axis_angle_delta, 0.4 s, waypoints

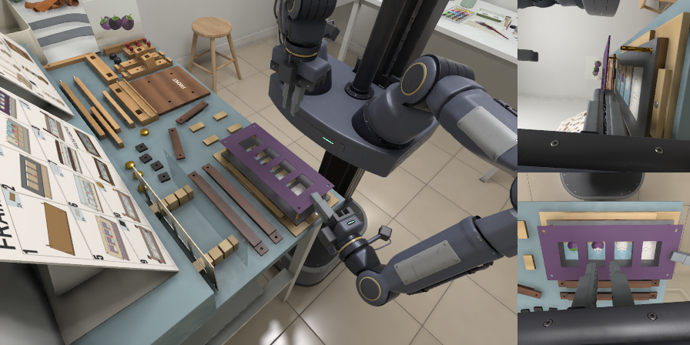R 299 5 224, 0 0 -100, -8 100 0, 14. L 344 163 67, -25 -97 0, 1 0 -100, 1. Base. Camera 742 344 634, -47 -44 -77, -74 67 7

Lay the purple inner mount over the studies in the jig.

right position: 0.0 0.0 0.0
left position: -0.1 0.0 -0.6; rotation: 0.79 -0.61 0.01 0.1; gripper: 0.0
base: 0.0 0.0 0.0
